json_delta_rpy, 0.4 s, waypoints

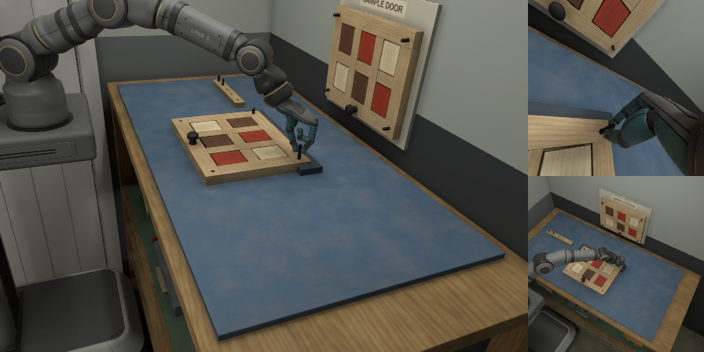R 584 -376 61, 2 -2 -100, 77 -64 2, 0, tips 13 29 104, 13 47 106, 6 37 56. Base. Camera 154 -1141 482, 36 79 -49, 92 -38 6

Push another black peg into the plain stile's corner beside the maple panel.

{"arm": {"position": {"x": 0.0, "y": 0.0, "z": 13.2}, "grip": 0.08, "thumb": {"thumb_x": -0.1, "thumb_y": -5.4, "thumb_z": 0.0}, "index": {"index_x": -1.0, "index_y": 6.5, "index_z": -0.1}, "middle": {"middle_x": 0.0, "middle_y": 0.2, "middle_z": 0.5}}, "base": {"forward": -0.1, "left": 0.0, "turn_left": 0.0}}
